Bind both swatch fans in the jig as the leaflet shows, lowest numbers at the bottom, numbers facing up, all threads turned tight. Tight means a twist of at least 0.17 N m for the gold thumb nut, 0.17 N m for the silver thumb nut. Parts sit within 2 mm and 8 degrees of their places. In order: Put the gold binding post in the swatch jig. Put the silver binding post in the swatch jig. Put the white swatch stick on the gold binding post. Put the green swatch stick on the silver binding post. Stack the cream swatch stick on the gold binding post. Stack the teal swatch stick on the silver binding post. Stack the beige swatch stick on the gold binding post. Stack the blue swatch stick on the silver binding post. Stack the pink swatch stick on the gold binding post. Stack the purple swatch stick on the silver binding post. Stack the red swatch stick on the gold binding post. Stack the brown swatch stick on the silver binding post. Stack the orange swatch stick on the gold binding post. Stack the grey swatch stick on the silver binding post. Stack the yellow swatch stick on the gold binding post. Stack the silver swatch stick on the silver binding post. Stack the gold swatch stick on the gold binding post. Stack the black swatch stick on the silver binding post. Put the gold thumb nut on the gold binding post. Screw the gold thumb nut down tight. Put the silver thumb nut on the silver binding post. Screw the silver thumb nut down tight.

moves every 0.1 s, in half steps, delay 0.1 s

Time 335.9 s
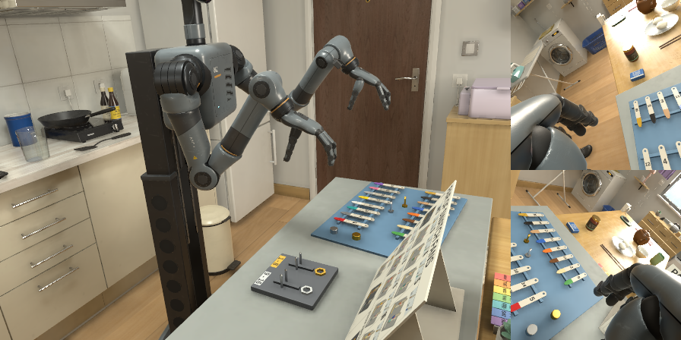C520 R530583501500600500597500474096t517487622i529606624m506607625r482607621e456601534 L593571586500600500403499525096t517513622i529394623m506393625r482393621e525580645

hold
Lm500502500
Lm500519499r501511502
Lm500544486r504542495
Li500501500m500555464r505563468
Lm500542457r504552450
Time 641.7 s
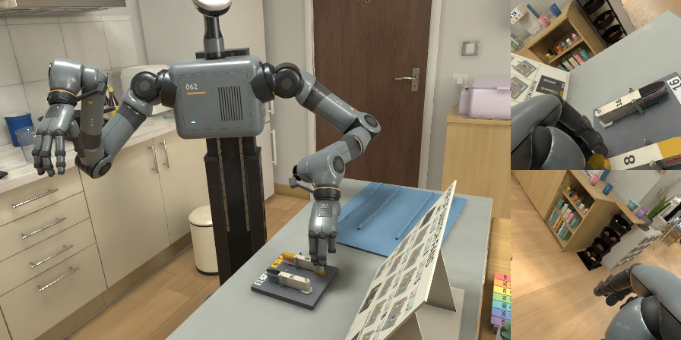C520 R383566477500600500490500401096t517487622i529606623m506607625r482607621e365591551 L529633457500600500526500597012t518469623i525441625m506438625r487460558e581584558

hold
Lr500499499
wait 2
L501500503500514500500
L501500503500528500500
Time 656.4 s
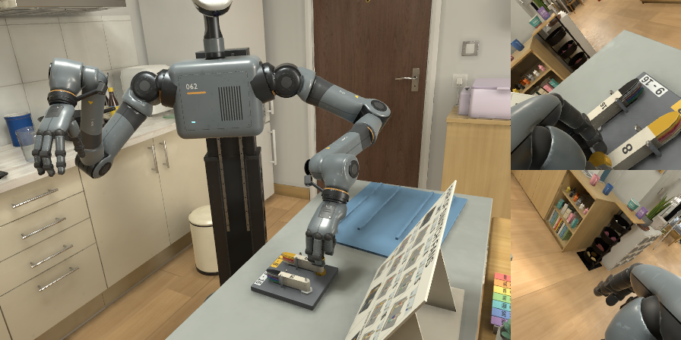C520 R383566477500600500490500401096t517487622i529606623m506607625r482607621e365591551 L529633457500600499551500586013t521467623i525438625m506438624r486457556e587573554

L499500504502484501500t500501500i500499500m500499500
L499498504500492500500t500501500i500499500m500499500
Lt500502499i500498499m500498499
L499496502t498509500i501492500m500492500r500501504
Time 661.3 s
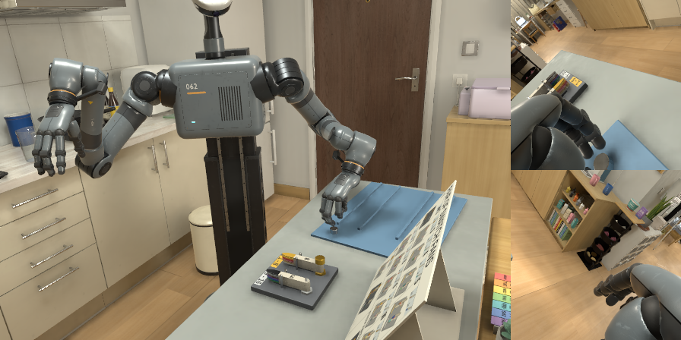C520 R383566478500600500490500401096t517487622i529606623m506607625r482607621e365591551 L549636512500600500575500566030t517477624i526430625m506429625r487460566e558588613

L488530477500480500500
L491534481500484500500
L497530491
L498518499
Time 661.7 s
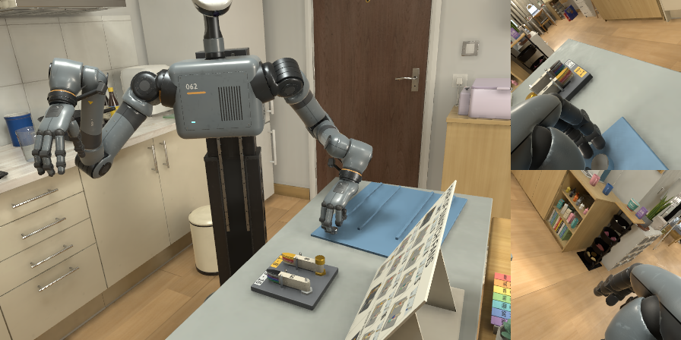C520 R383566478500600500490500401096t517487622i529606623m506607625r482607621e365591551 L548642508500600500569500573030t517477624i526430625m506429625r487460566e556590611

hold
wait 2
L501502503t500495500i500505500m500505500
L501500503
Lt500495500i499506500m500505500
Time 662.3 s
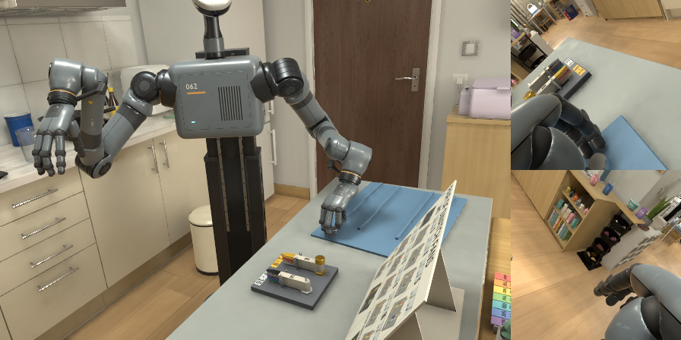C520 R383566478500600500490500401096t517487622i529606623m506607625r482607621e365591551 L548642508500600500569500573030t517477624i526430625m506430625r487460566e555591611

L500500500t500496500i499506500m500505500
Lt500496500
L500496500500498500500t500499500i500502500m500501500
L497478495t501489497i499507498m500505498r500500499
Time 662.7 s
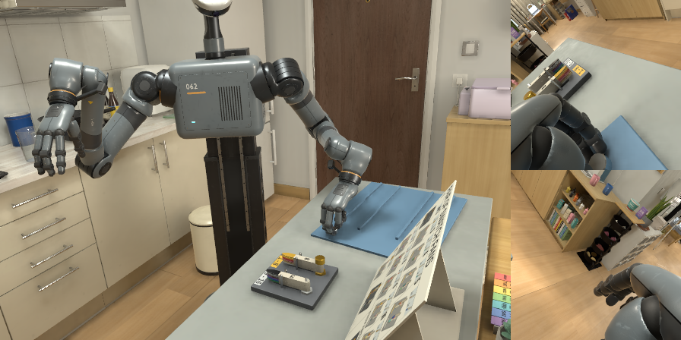C520 R383566478500600500490500401096t517487622i529606623m506607625r482607621e365591551 L548642508500600500569500573019t517472624i525436625m506436625r487460566e555591611

L492456485500496500500t502479493i499511496m500510495r500500497
L481444460500490500500t502478492i499511496
L469444438500484500500t502480493i499511496m500510496r500500497e509534446
L460450420500482500500t502482495m500509497r500500497e508542427
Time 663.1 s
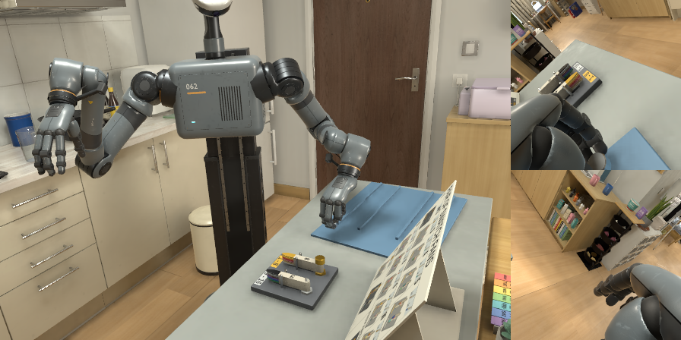C520 R383566478500600500490500401096t517487622i529606623m506607625r482607621e365591551 L546635504500600500565500576015t516469623i525438625m506438624r487460564e557592608

L458458415500480500500e508540416
L458476413500480500500r500500497e502536413
L456488413498480499500t502484495i499509497m500507497r500500497e493536410
L456496413498480499500t502486496i499508498m500506498
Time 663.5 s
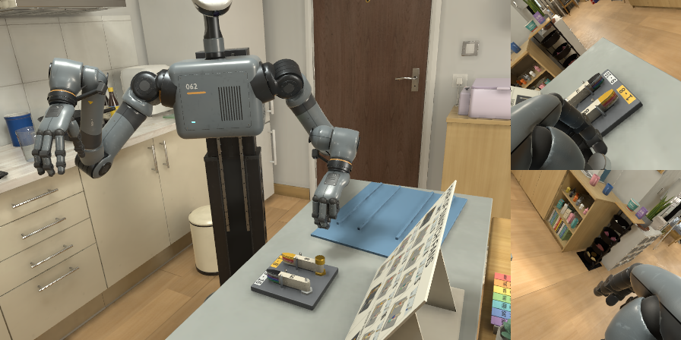C520 R383566478500600500490500401096t517487622i529606623m506607625r482607621e365591551 L538626489500600501555500583015t516470623i525438624m506438624r487459561e558601590

L455498410498480499500t502488497i499507498m500505498r500499498
L454500408500482500500t502489497i500506498r500499498
L454502408499482502500t502491497i500506498m500504498
L456502413497480501500t501492498i500505499r500499499
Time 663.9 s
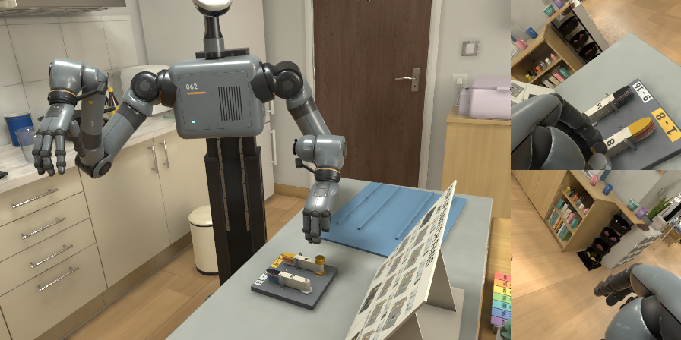C520 R383566478500600500490500401096t517487622i529606623m506607625r482607621e365591551 L529625470500600500542499591016t517470624i525438625m506438625r487459558e555606570

L458502415498482499500m500503499
L463506423498484499500t501487496i499507498m500505498
L474512435498488499500t501485496i499508498m500506498
L489520455t501486496
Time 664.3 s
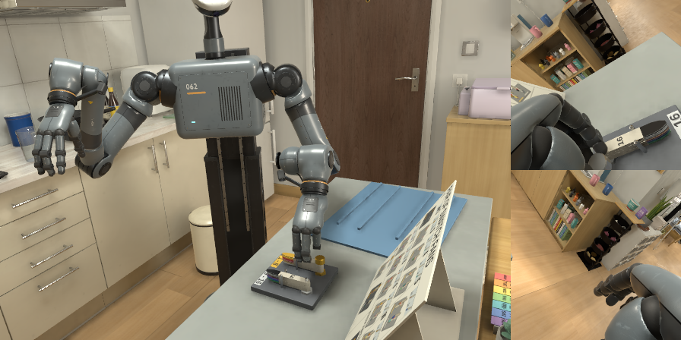C520 R383566478500600500490500401096t517487622i529606623m506607625r482607621e365591551 L520626450500600501530499596016t517471623i525438625m506438624r487458557e548608552

L500524473498498499500
L506518489t502488497i499507498m500506498
Lt502489497m500505498
L502502501i500506498
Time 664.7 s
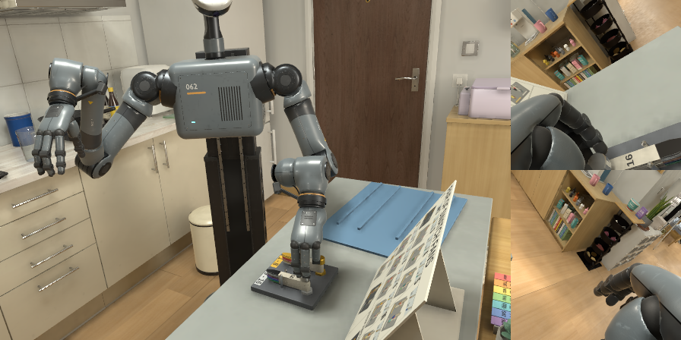C520 R383566478500600500490500401096t517487622i529606623m506607625r482607621e365591551 L518630441501600500525500597015t516470623i525438625m506438625r487458557e546607547

Lt501490497m500504498
Lt501491498
L501502496t501490498
L504504493t501488497i499507498m500505498
